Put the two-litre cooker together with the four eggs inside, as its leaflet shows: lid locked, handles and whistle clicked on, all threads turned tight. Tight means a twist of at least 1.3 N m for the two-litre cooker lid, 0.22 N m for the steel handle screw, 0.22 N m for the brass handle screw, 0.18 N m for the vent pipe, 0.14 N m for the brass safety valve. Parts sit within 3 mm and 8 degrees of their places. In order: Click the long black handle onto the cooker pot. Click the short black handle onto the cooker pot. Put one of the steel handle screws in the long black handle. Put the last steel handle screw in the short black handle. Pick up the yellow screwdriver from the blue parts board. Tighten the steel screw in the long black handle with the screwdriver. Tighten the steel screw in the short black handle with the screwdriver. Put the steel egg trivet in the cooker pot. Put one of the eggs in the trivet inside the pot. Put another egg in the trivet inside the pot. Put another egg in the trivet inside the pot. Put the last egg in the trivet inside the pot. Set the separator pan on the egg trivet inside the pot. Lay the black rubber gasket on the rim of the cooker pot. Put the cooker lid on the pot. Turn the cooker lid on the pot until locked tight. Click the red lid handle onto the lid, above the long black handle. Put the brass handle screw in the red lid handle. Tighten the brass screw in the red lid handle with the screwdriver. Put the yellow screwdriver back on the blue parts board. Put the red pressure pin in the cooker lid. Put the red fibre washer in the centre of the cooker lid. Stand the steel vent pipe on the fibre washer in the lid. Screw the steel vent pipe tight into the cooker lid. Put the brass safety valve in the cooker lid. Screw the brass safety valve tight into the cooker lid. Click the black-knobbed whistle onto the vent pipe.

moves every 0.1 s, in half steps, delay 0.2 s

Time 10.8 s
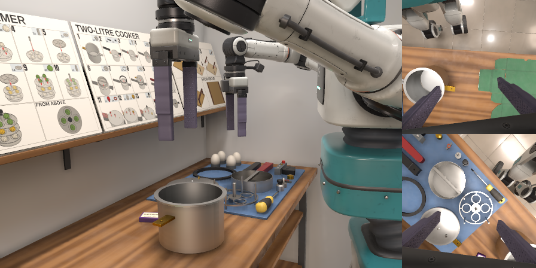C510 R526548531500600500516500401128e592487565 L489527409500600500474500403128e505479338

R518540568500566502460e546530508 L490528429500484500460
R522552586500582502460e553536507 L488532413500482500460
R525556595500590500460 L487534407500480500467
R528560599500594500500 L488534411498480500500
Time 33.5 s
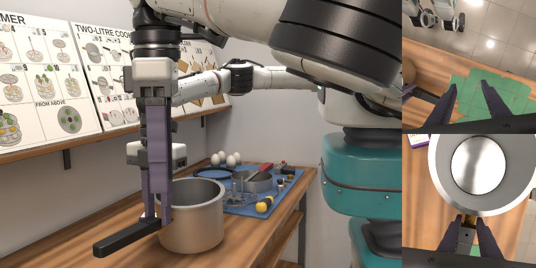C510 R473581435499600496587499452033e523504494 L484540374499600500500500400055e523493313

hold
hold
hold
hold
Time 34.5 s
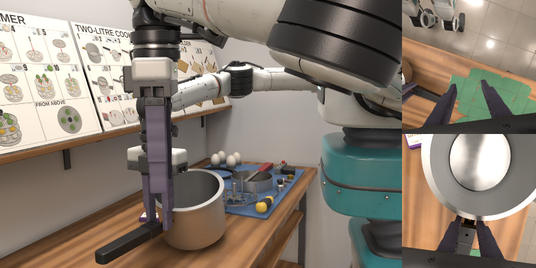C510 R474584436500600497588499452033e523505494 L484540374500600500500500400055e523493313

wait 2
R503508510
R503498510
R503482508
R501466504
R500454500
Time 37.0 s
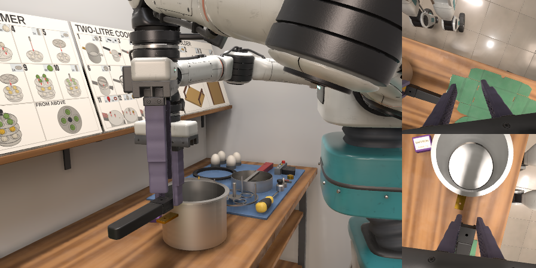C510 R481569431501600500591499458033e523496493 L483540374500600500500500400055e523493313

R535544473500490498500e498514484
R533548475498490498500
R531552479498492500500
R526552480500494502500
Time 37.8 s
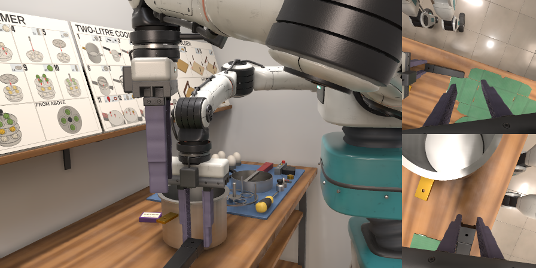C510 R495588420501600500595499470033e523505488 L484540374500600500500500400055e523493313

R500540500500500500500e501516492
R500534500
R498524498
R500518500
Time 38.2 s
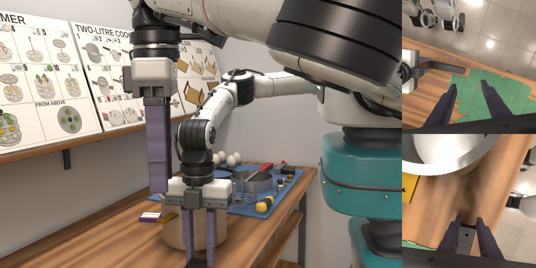C510 R496598420501600500596499471033e523510487 L483540374500600500500500400055e523493313

R500510500
R500506500500500500519
hold
hold
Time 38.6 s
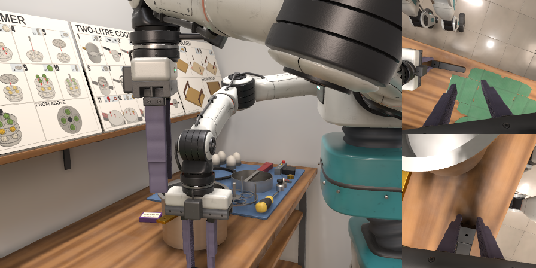C510 R496603420501600500596499471033e523513486 L483540374500600500500500400055e523493313

hold
hold
hold
hold
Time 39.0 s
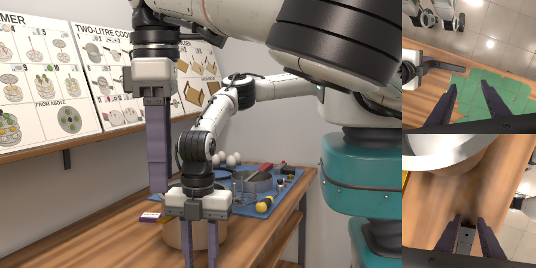C510 R496603420501600500596499471050e523513486 L483540374500600500500500400055e523493313

hold
R499502496
R497502492500502500500
R496500484500504500500
R493500481500506502500
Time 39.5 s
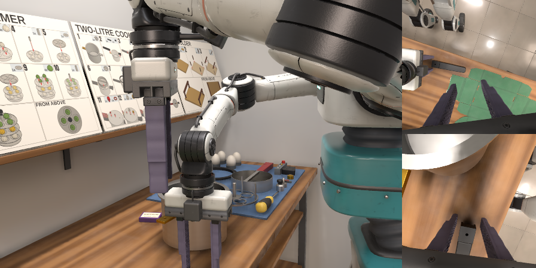C510 R496603419501600500596499471052e523513486 L483540374500600500500500400055e523493313

R494500485
hold
hold
R500500500
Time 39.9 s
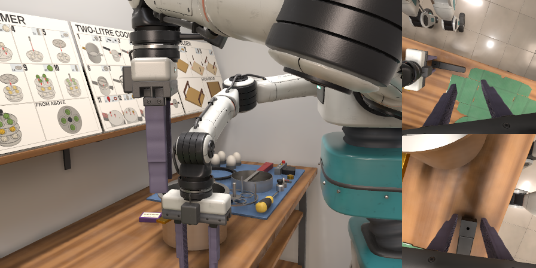C510 R495603416500600500595500468052e524514482 L483540374500600500500500400055e523493313

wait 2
R499500496498502500500
R497500494496502501500
R497500490494504501500
R496500486492504503500
R496500486494504503500
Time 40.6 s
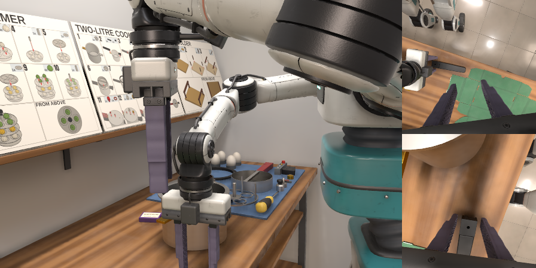C510 R495603415500600498594500467052e524514482 L483540374500600500500500400055e523493313

R497500492496504503500
R497500494496502501500
R498500498498500500500
R500500500
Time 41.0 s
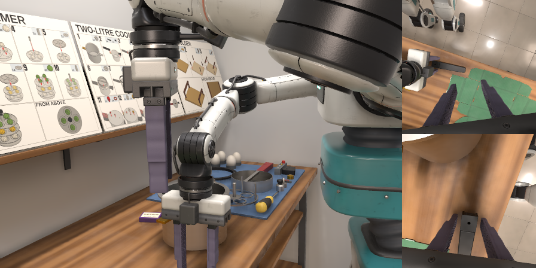C510 R494603413498600494593500464052e524515483 L483540374500600500500500400055e523493313

R502500500500500500460
R500500500500500500460
R500500500500500500460
hold
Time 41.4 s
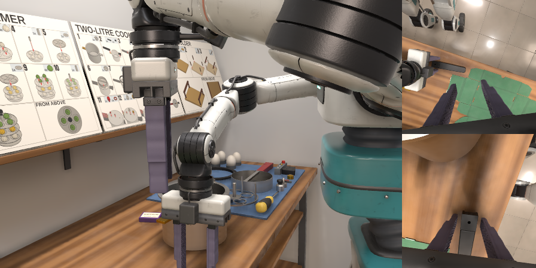C510 R494603413498600493593500464052e524515483 L483540374500600500500500400055e523493313

R502500500500500500460
R500500502500500500490
R500500502500500500490
R500500500500500500490
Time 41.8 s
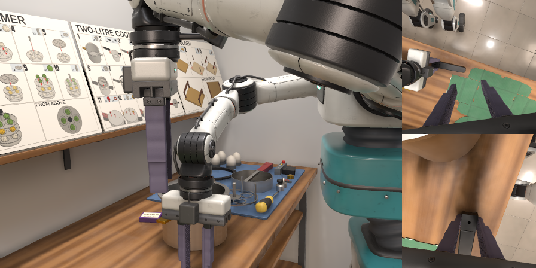C510 R494603412498600493593500464034e524515483 L483540374500600500500500400055e523493313

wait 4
R500492500
R500482500
R496464503
R493448507e495466507
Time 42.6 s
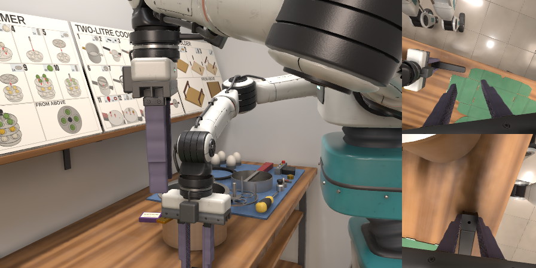C510 R494602413498600493593500464033e524514484 L483540374500600500500500400055e523493313

R488432514
R483422521500502500500
R478418527500506500500
R472418534500512498500
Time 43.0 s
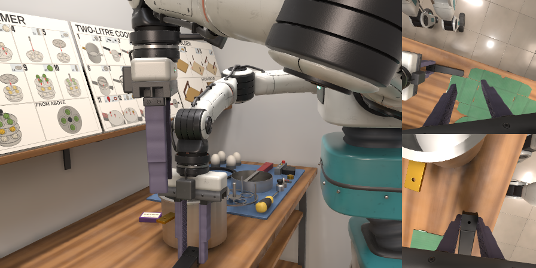C510 R492590415497600493593500464033e523508486 L483540374500600500500500400055e523493313

R467426539500516498500e501460522
R464436545500520500500e504460526
R462452546500518500500
R464466543500514500500
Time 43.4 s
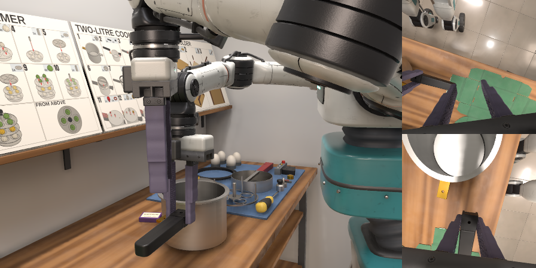C510 R486573423498600493589499455033e523499492 L483540374500600500500500400055e523493313

R472482534502510500500
R481490523
R491496511500502502500
hold
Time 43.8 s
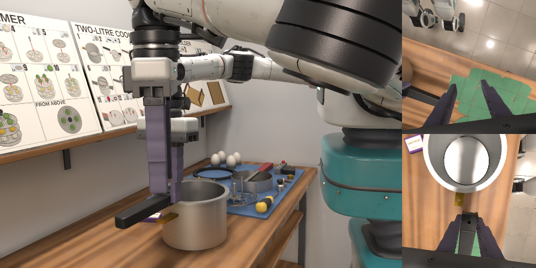C510 R479566431497600494584499447033e524495496 L483540374500600500500500400055e523493313

hold
hold
R497500506
R494502515500502500500
R491506525
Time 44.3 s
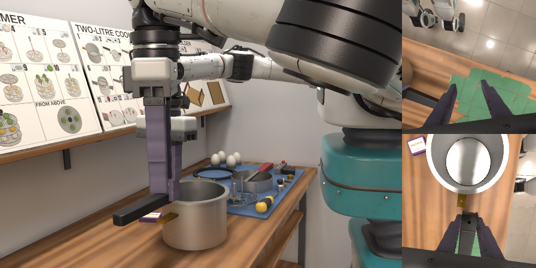C510 R478566432496600494584500446033e524495497 L483540374500600500500500400055e523493313

R490510532500502500500
R490518530500502500500
R493528521500502500500
R497532510
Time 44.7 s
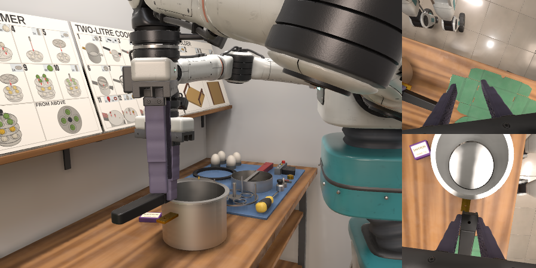C510 R476567437496600494583500445033e524496501 L483540374500600500500500400055e523493313

R499532504
R500526500
R500516500e500502500
R500506500
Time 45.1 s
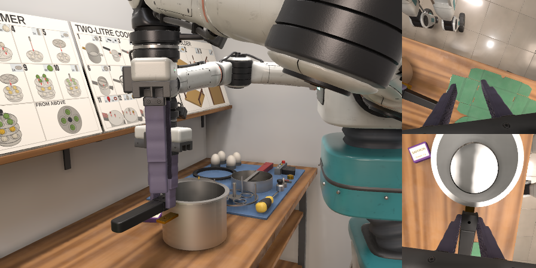C510 R475574440496600494583500444033e524500503 L483540374500600500500500400055e523493313

hold
R500500500
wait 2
R500502500
R500506500
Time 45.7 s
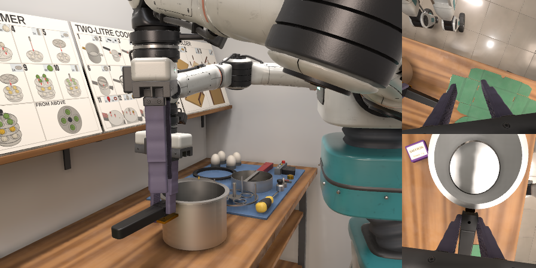C510 R475576440496600494583500444033e524500502 L483540374500600500500500400055e523493313

R500510500498500500500
R500514500
R500518500
R500518500
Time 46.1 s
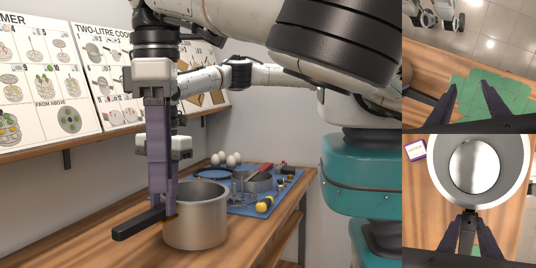C510 R475578440496600494583500444033e524501503 L483540374500600500500500400055e523493313

R500516500
R500514498
R500516500
R500520500
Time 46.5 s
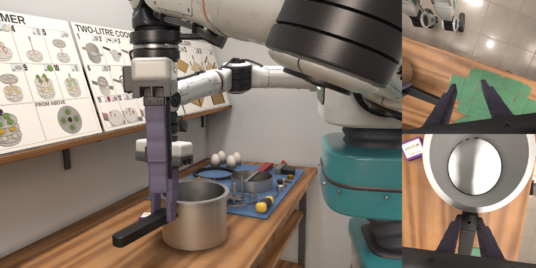C510 R475581440496600494583500444033e524503503 L484540374500600500500500400055e523493313

R500522500
R502524502
hold
hold
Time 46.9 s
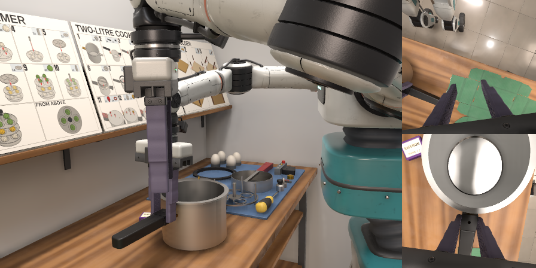C510 R475581440496600494583500444033e524503502 L484540374499600500500500400055e523493313

R502518502
R502514502
R502508502
R500500500
R500496500
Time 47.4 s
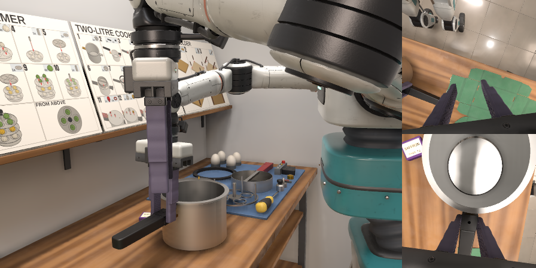C510 R475581440496600494583500444033e524503503 L484540374500600500500500400055e523493313

R500494498
hold
R502494500
hold
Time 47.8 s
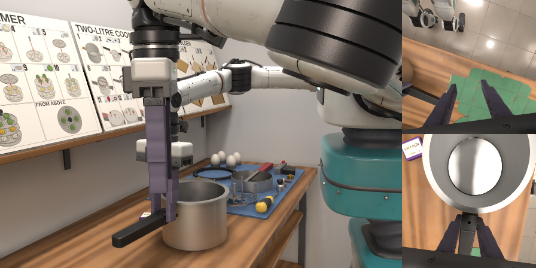C510 R475581440496600493583500444033e524503503 L483540374500600500500500400055e523493313

hold
hold
R500498500
R500500500
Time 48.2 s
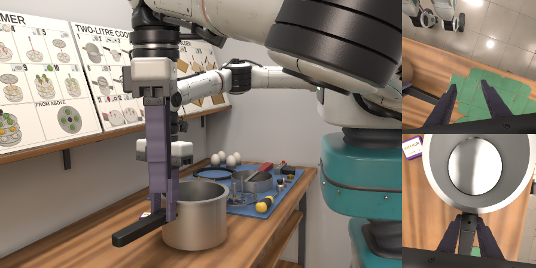C510 R475581440496600493583500444033e524503504 L483540374500600500500500400055e523493313

R502502500502500498512
hold
hold
hold
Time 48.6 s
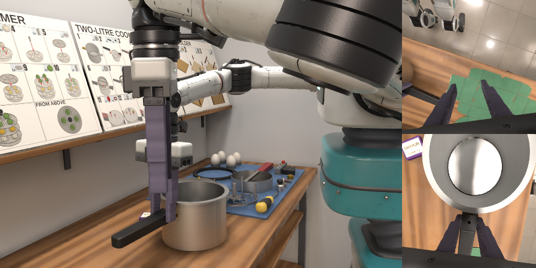C510 R475581440496600493583500444033e524503503 L483540374500600500500500400055e523493313

hold
hold
hold
hold
hold
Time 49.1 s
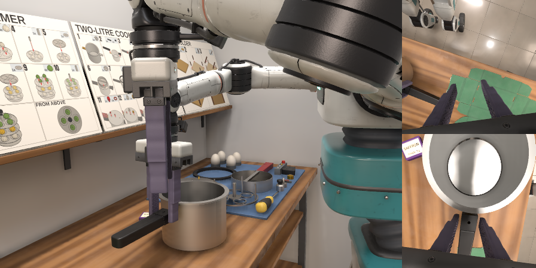C510 R475581440497600494583499444045e524503503 L483540374500600500500500400055e523493313

R500492500
R500480502
R501460504e503470506
R505446509500502500500
R520446528502508500500
R535456550502514500500
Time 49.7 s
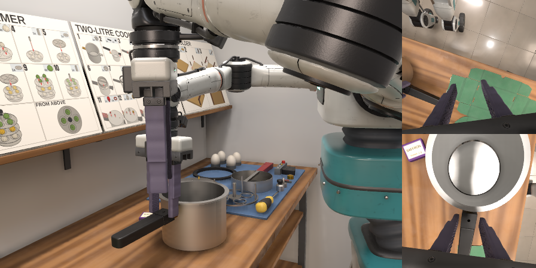C510 R476576440497600493583499444045e524500503 L483540374500600500500500400055e523493313

R548472572500518500500
R561488590500524498500
R568498600502526498500e551484604
R571502601501526496525e558484597
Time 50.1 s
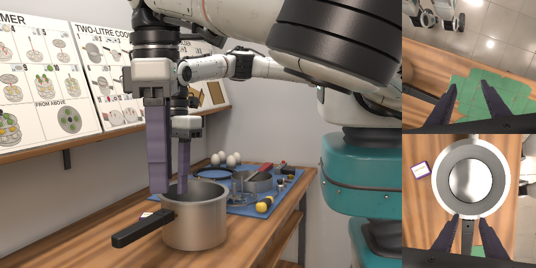C510 R482567450495600495577500437045e528494516 L483540374500600500500500400055e523493313

R571502603501526496500
R571502603501528496500
R571502603501528496500
R573504603501526496500e592502580
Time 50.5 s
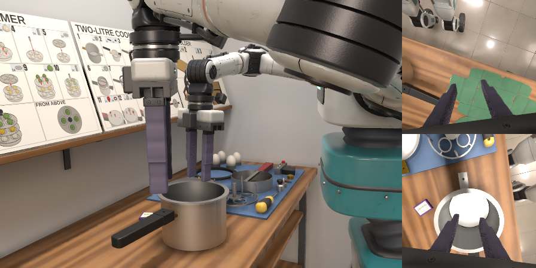C510 R497567472495600496563500423045e541491538 L483540374500600500500500400055e523493313

R573508603502526498500e601502573
R571512603502528498500
R571516603501528496500
R571520601501526496500
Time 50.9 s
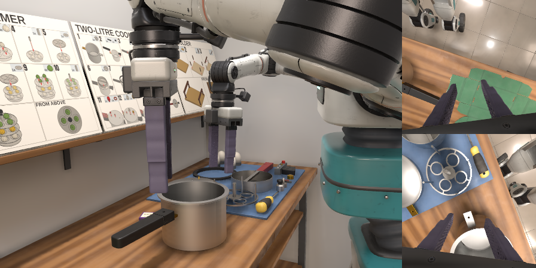C510 R513567494495600497546500411070e561492556 L483540374500600500500500400055e523493313

R571522601501526496500
R573522601501526496500
R571522601502526498500
R571520601502526498500
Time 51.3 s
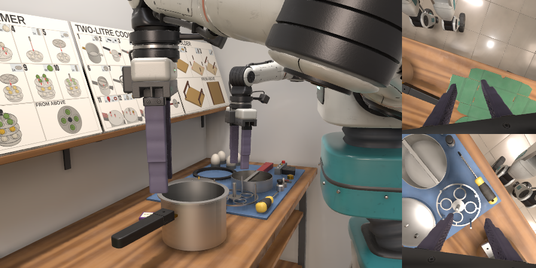C510 R528571516496600498527499404070e588498567 L483540374500600500500500400055e523493313

R571520601502526498500
R568520600502526498500
R570520599501528496500e595526471
R571520601501528496500e584528468
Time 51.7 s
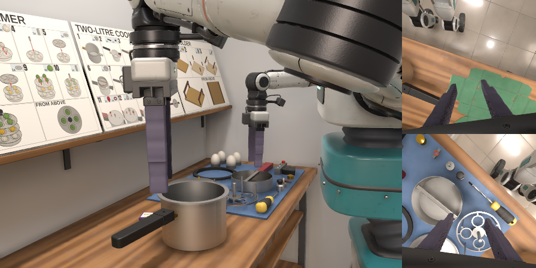C510 R544576538497600499508499400070e616505566 L483540374500600500500500400055e523493313

R568520600502526498500
R570520599502526498500
R571518601502526498500e548510471
R569518602502526498500e539514474
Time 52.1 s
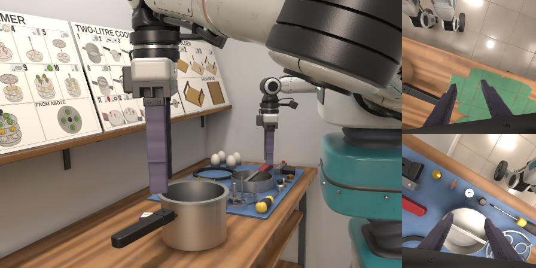C510 R559580560498600499487499401070e635511559 L484540374500600500500500400055e523493313

R568520600502526498500e530510480
R568520598502526498500e518502487
R563518590502524498500e511500492
R553514577502520498500e504500497
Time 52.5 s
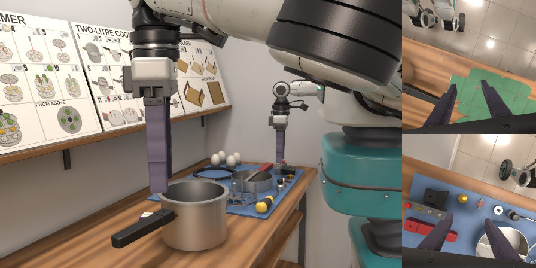C510 R574584582499600499468499405070e644513554 L483540374500600500500500400055e523493313

R536510556502514498500e496500503
R519506536502508500500e496502503
R506502517502504500500
hold
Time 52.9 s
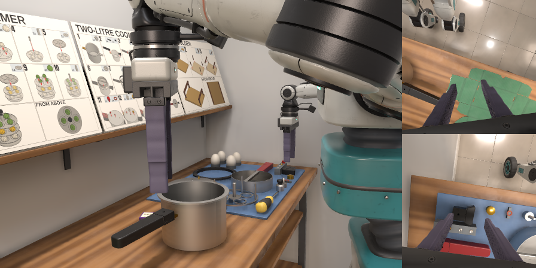C510 R586588598500600498454499411070e645513553 L484540374500600500500500400055e523493313

hold
R500500500502500500500
R500500500
hold
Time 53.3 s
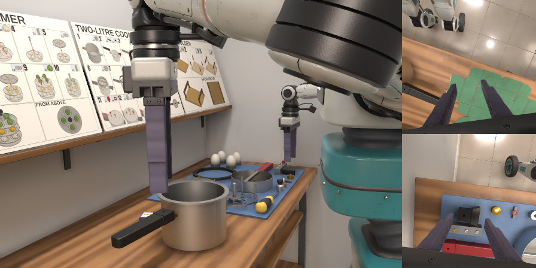C510 R587588600500600499452499412070e645514553 L483540374500600500500500400055e523493313

hold
R498508500
R498516500
R498528502
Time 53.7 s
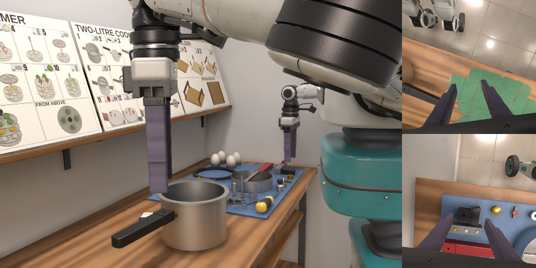C510 R587588600500600500452500412070e645514553 L483540374500600500500500400055e523493313

R498536502500502500500
R498538502
R498534500
R500528500
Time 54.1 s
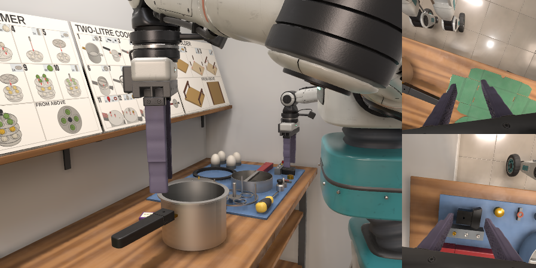C510 R587595601500600500452500412070e644513554 L483540374500600500500500400055e523493313

R500522500
R500514500
R500508500
hold
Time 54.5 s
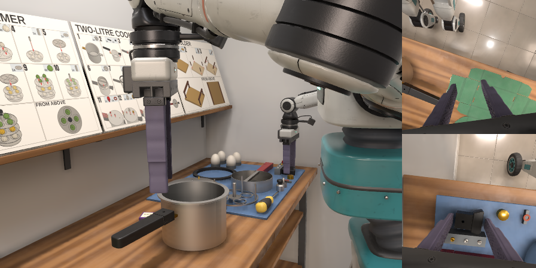C510 R587600601500600500452500413070e643513555 L483540374500600500500500400055e523493313

R500502500
R500502500500500502460
R500500500500500500460
R500500500500500500460
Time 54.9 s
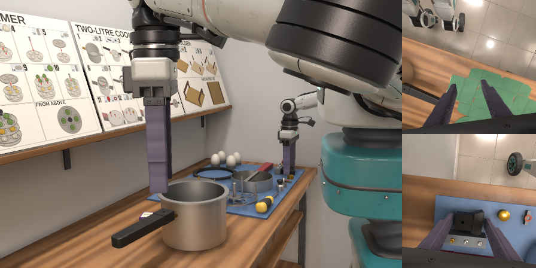C510 R587601601500600500452500413070e643513555 L483540374500600500500500400055e523493313

R500500500500500500460
R500500500500500500490
R500500500500500500490
R500500500500500500490
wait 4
R502500498
R506500497
R509500495e509508493
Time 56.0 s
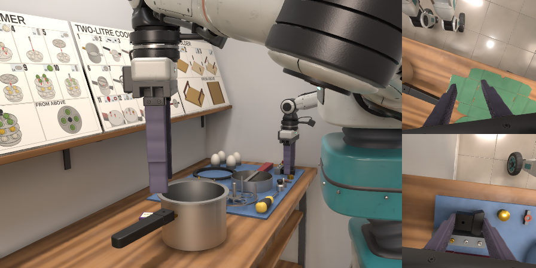C510 R587601601500600500452500413058e643513555 L483540374500600500500500400055e523493313

R511500494
R509500495
R508500497500500500513
hold
